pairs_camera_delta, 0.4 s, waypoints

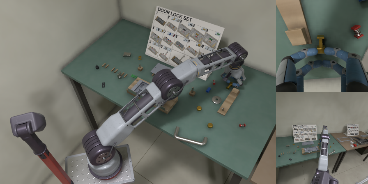R 519 -58 1446, 23 50 84, -72 -49 49, 14, tips 18 -17 131, 18 13 131, -18 7 131, -18 -7 131. Base. Camera 1143, -10 -63 -77

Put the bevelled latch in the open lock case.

position x=-3 y=-14 z=-17 grip=-14 thumb thumb_x=+0 thumb_y=+8 thumb_z=-3 index index_x=+0 index_y=-10 index_z=-5 middle middle_x=+0 middle_y=-6 middle_z=-5 ring ring_x=+0 ring_y=+6 ring_z=-5 | base forward=+0 left=+0 turn_left=+0.0
